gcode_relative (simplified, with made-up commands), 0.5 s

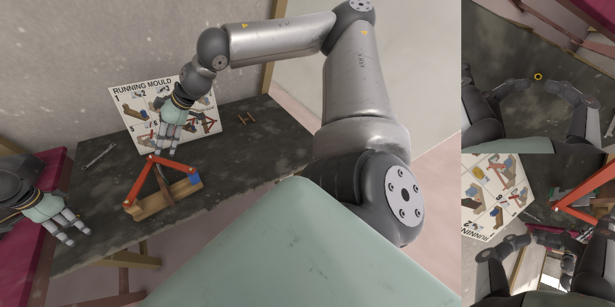R 563 -114 232, 50 43 -75, -85 43 -32, 20, tips 0 -20 129, 23 98 133, 0 18 131, -23 102 129. L 588 279 23, 0 0 -100, 99 12 0, 20, tips 0 20 129, 23 -102 129, 0 -19 131, -23 -102 129. Base. Camera 114 -47 587, 48 -39 -79, -63 -78 0

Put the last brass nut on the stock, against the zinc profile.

T1 G91 G1 X0.5 Y-0.6 Z1.0 A0.2 B-0.2 C0.0 S20.7
T2 G91 G1 X0.5 Y0.3 Z-2.3 A-0.1 B0.1 C-0.7 S18.6
T2 M100 (middle) 0.0 1.1 0.1
